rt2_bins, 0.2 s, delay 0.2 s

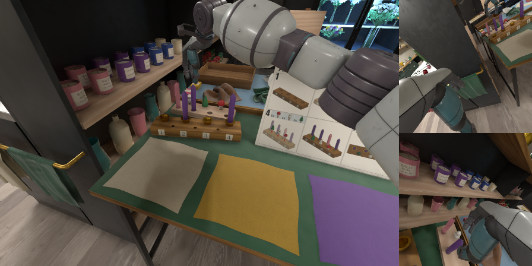R 993 88 189, 0 0 -100, 89 46 0, 44, tips 21 26 153, 30 90 154, 6 90 154. L 409 599 154, 0 0 -100, -100 0 0, 119, tips 21 13 152, 30 -130 154, 6 -130 154. Base. Head 4 37. Camera 264 6 446, 80 6 -60, 7 -100 0

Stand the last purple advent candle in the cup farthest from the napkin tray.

0 128 128 112 128 128 128 173 128 130 128 128 126 128 128 128 128 128 128 128 128 128 128 0 128 128 128 128 128 128 128 128 128 128 128 128 128 128
